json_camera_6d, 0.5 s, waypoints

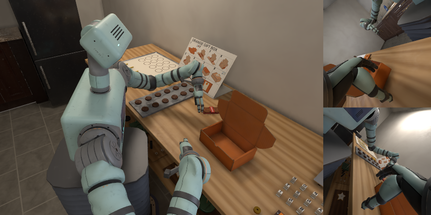R 82 185 771, 1 51 86, 1 -86 51, 72, tips 13 -3 105, 17 81 106, 3 81 105. L 190 -4 1047, 9 89 45, -8 -44 89, 72, tips 13 3 104, 18 -82 105, 3 -81 105. Base. Camera 757, 0 -79 -61
{"right": {"position": [0.082, 0.185, 0.771], "rotation": [-1.000, -0.005, 0.011, 0.010, -0.859, 0.512], "gripper": 0.072, "thumb": [0.013, -0.003, 0.105], "index": [0.017, 0.081, 0.106], "middle": [0.003, 0.081, 0.105]}, "left": {"position": [0.190, -0.004, 1.047], "rotation": [-0.992, 0.119, -0.031, -0.081, -0.443, 0.893], "gripper": 0.072, "thumb": [0.013, 0.003, 0.104], "index": [0.018, -0.082, 0.105], "middle": [0.003, -0.081, 0.105]}, "base": [0.000, 0.000, 0.000]}

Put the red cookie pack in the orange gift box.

{"right": {"position": [0.082, 0.185, 0.771], "rotation": [-1.000, -0.006, 0.010, 0.011, -0.859, 0.512], "gripper": 0.071, "thumb": [0.013, -0.003, 0.105], "index": [0.017, 0.081, 0.105], "middle": [0.003, 0.081, 0.106]}, "left": {"position": [0.306, -0.046, 1.159], "rotation": [-0.989, 0.131, 0.061, -0.031, -0.605, 0.796], "gripper": 0.072, "thumb": [0.013, 0.003, 0.104], "index": [0.018, -0.082, 0.106], "middle": [0.003, -0.082, 0.105]}, "base": [0.000, 0.000, 0.000]}
